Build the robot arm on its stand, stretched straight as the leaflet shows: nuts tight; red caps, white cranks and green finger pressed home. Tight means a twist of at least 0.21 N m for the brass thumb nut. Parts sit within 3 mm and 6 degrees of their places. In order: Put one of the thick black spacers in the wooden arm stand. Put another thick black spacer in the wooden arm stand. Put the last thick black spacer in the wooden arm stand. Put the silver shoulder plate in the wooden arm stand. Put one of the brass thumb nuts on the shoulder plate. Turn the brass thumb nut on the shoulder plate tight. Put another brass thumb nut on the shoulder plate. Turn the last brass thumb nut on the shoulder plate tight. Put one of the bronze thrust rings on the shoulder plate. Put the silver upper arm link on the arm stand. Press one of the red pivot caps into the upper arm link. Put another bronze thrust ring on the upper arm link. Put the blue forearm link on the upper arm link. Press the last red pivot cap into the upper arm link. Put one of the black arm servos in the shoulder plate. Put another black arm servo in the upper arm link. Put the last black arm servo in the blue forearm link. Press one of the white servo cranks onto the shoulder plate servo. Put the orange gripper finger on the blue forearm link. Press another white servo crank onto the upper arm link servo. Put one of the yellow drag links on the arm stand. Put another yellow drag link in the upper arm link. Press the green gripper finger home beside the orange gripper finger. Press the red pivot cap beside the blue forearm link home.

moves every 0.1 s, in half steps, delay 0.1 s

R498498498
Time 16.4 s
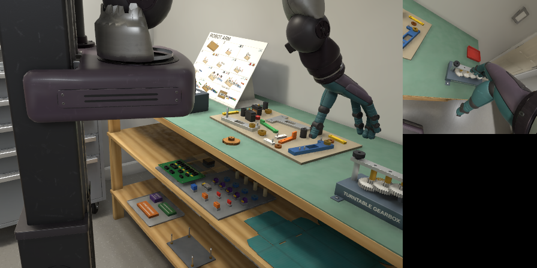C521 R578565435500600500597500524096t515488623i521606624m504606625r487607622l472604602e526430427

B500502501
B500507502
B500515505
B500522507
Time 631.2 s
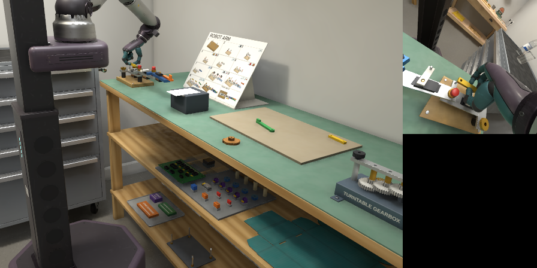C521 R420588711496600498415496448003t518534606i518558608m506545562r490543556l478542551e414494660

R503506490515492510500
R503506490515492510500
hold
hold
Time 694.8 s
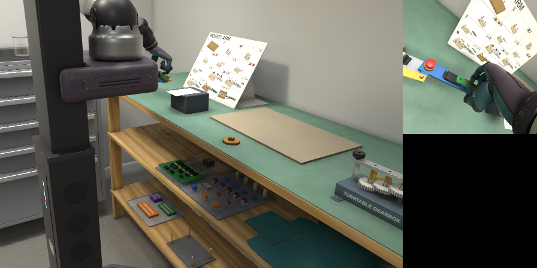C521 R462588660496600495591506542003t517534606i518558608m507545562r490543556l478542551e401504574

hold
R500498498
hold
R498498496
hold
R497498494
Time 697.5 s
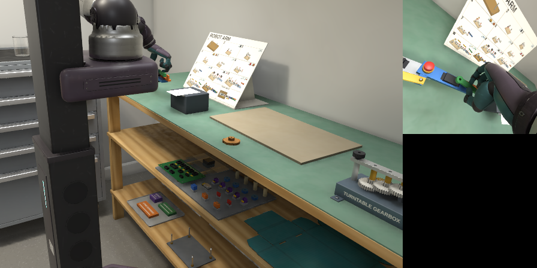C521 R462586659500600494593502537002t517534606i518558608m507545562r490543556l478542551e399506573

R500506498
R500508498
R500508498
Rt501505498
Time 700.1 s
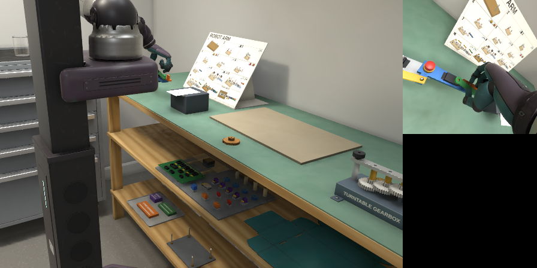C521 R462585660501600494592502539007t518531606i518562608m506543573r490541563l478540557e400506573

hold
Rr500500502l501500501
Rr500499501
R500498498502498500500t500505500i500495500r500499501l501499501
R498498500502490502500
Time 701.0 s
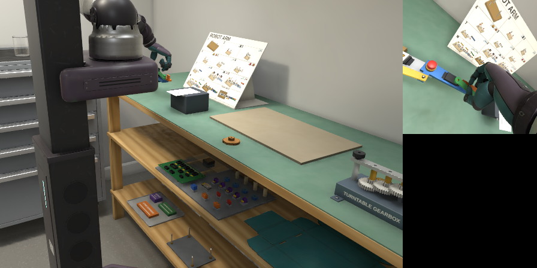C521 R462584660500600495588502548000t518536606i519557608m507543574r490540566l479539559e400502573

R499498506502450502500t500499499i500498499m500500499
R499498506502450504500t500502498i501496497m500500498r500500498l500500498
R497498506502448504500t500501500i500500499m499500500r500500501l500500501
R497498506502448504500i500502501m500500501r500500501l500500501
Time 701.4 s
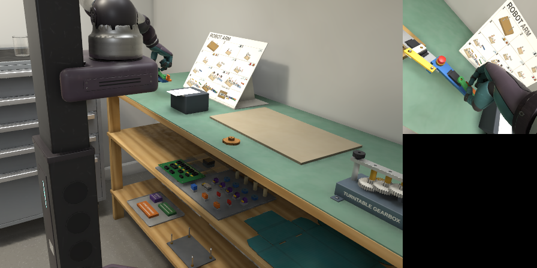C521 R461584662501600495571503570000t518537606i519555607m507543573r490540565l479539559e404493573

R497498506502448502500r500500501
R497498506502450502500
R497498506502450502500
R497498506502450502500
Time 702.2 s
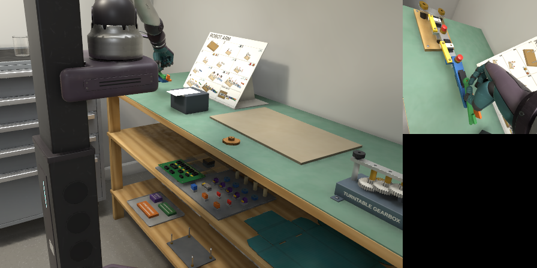C521 R460585664501600496522503598000t518538606i519557608m507543574r490540566l478539560e436473576

R495494509502448504500
R497496508502448504500
R497496506504450502500
R499498506504450502500
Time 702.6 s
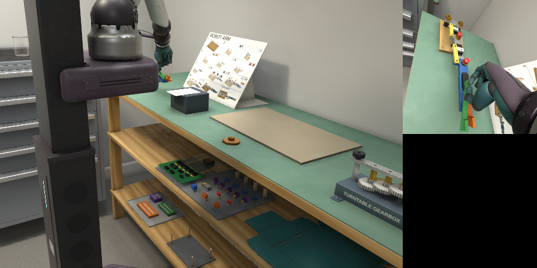C521 R460585666500600497493503600000t518538606i519557608m507543574r490540566l478539560e455472576

R497498506504450502500
R499498506502448502500
R497498506502450502500
R498498504502456502500
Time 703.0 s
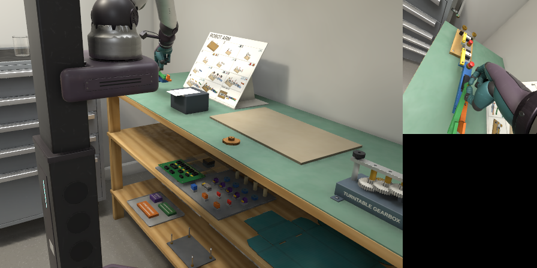C521 R459585668501600499465501594000t518538606i519557608m507543574r490540566l478539560e468476576

R498498502502464502500
hold
hold
R498498498500496500500
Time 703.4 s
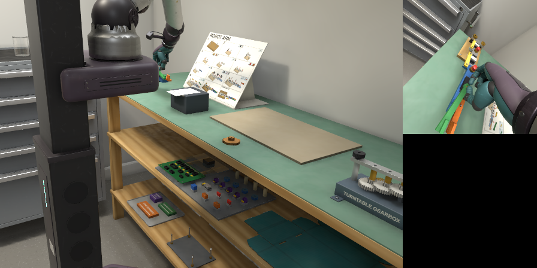C521 R459585669500600500445500584000t518538606i519557608m507543574r490540566l478539560e474480576

hold
hold
hold
R500498496
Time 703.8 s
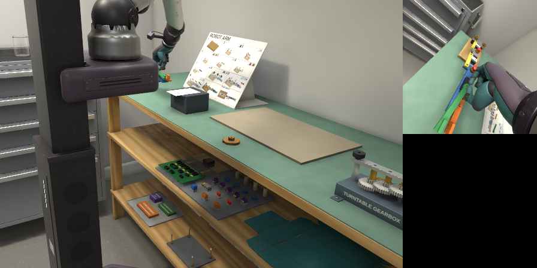C521 R459585669500600500444500583000t518538606i519557608m507543574r490540566l478539560e475481576

hold
R500502496
R497504494
R497508494
R498508496
R500506496
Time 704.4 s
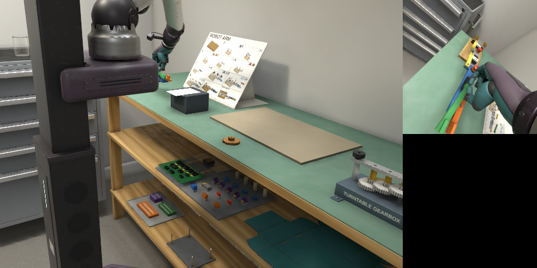C521 R459586669500600500444500583000t518538606i519557608m507543574r490540566l478539560e475481576

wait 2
Ri499500500
R500502498
R500504498
R500508498
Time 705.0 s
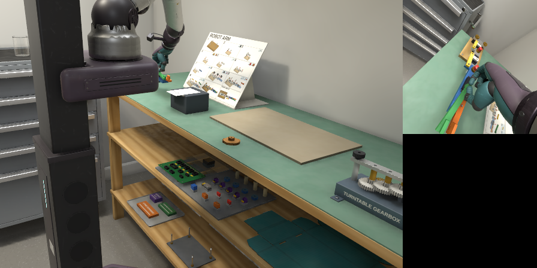C521 R459586669500600500444500583000t518538606i519556607m507543574r490540566l478539560e475482576

R500514496
R500518496
R500524496i499501502
R500528496
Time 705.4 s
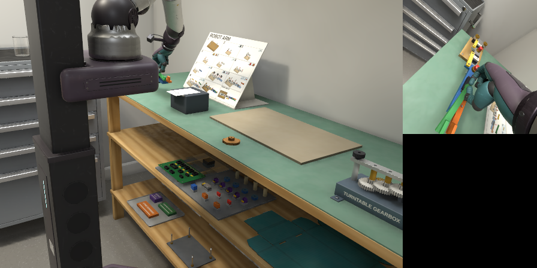C521 R459587669500600500444500583000t518538606i519555606m507543574r490540566l478539560e475483577

R499530494t500503499i500498500m500500499r500500499l500500499
R499530494t501506498i501496499m500500497r500500497l501500497
Rt501507497i501495499
Rm500500497r500500497l501501497
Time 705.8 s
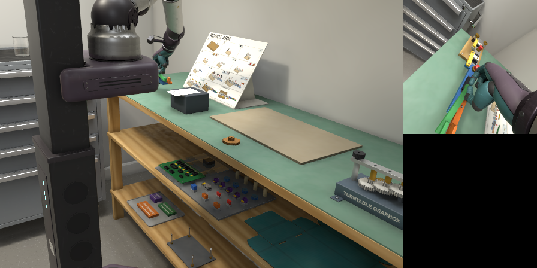C521 R459589669500600501444499583000t518538604i519554605m507543572r490540564l479539558e476484577

R497514492m500500497r500500497l501501497
R497506492i500498501m500500497
R497500492m500500497r500500497l500500498
R499494492m500500497l500500498
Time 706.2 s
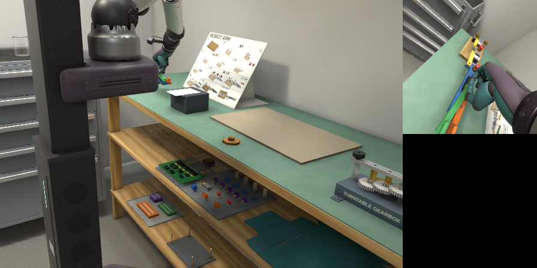C521 R459589669500600501444499583000t518540603i520552603m507543569r490540561l479540555e476484577

R499488492m500500497r500501497l500500498
R499484494m500500497r500501497l500501498
R499478494t500497503i499504504m499500508r500500507l500499506
R499474494
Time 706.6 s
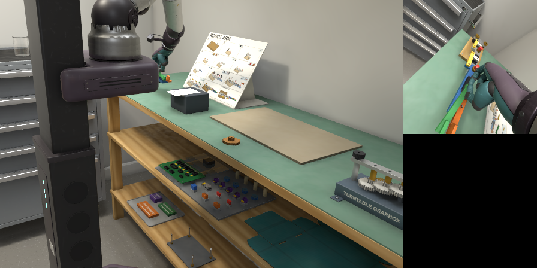C521 R459587669500600500444500583000t518541604i520553605m507544565r490541558l479540552e475483577

R500476496t499497502l500499506
hold
hold
hold
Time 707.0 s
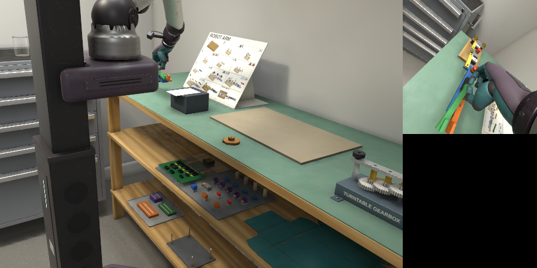C521 R459584669500600500444500583000t517538606i519556608m506543574r490540566l478539559e475480576

R498496500502500502500t500494500i499505499
R494494503t499482500i497517499
R493492505504502504500t498476506i497526507
R493492507504502504500t497481508i497519507
R493492507504502504500t498488506i499512506
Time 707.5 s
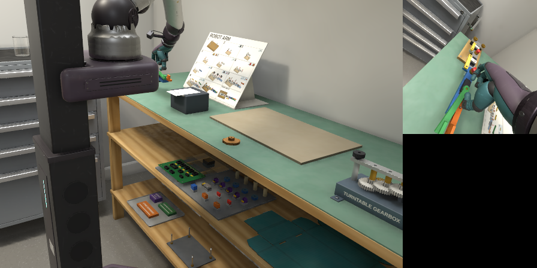C521 R458583669499600501444498583027t516518610i516577613m506544574r490540566l478539559e475480576

R493492507506502503500t499494503
R493492507506502503500t500497501i500502501
R493492507506502503500
R493492507504502504500
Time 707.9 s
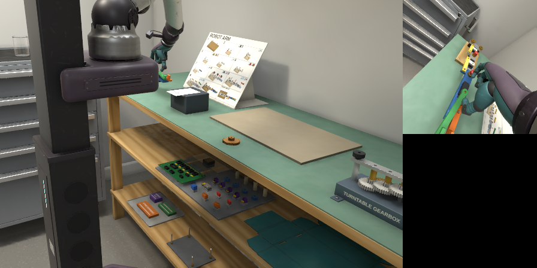C521 R457582671497600504445495584039t515510615i515584616m506544574r490540566l478539559e476481576

R493492507504502504500
R493492507504502504500
R493492507504504504500
R493492507506502503500
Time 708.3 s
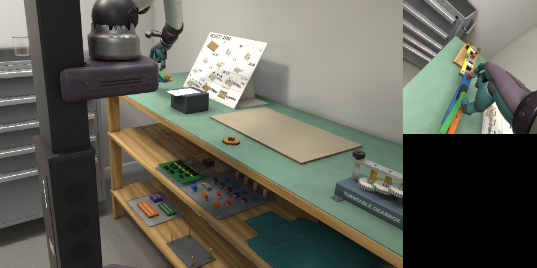C521 R456582673495600507447492584039t515510615i515584616m506544574r490540566l478539559e477481575

R493492507506502503500
R493492507506502503500
R493492507e496504502
R493492507504502504500e495504505
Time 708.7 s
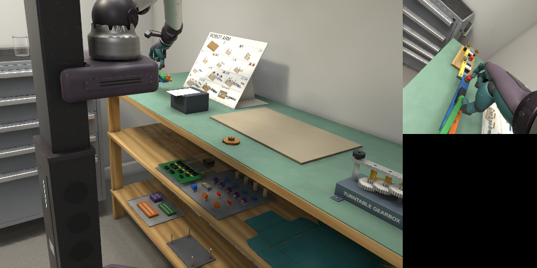C521 R455581675494599510448488585039t515510615i515584616m506544574r490540566l478539559e478482575

R493492505504502504500e496504504
R494494503e500504502
hold
hold
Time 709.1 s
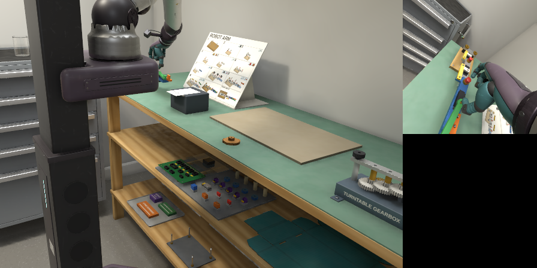C521 R453580676492599512449486585039t515510615i515584616m506544574r490540566l478539559e478482576

R500498498
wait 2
R500504498
R502512498
R502516498
R502516496
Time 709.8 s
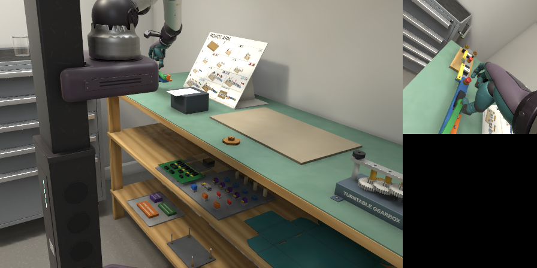C521 R453581676492599512449486585039t515510615i515584616m506544574r490540566l478539559e478483576

R500514496
R500512496
R498508496500496500500
R495506495500492500500t501500500
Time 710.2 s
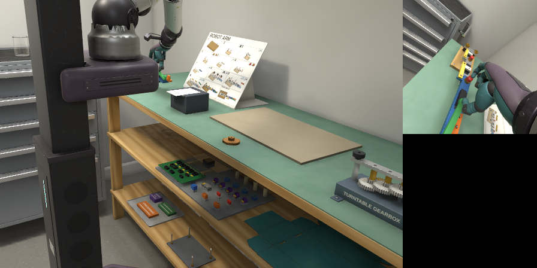C521 R454583676492599512449486585039t514510615i515584616m506544574r490540566l478539559e479484576

R493506493500490500500
R493506491500490500500
R493504493
hold
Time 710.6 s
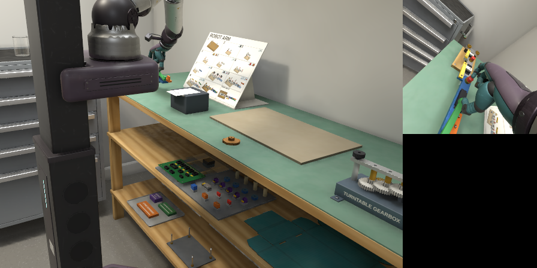C521 R453583676492599512446485583039t515510614i515584616m506544574r490540566l478539559e479485576

R495504495i500499500
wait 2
Ri501499500
Rt500499501
R498504496
hold
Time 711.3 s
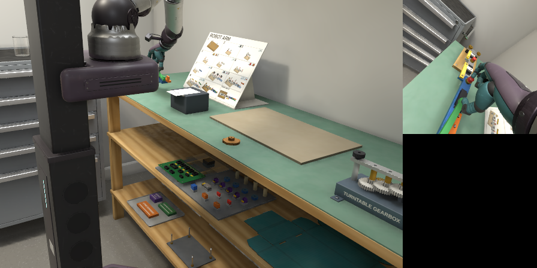C521 R453583676492599512444486582039t515510615i515584615m506544574r490540566l478539559e480485576

R498504496498496498500i500499500
R495504495498490498500
R495504495500488500500
hold
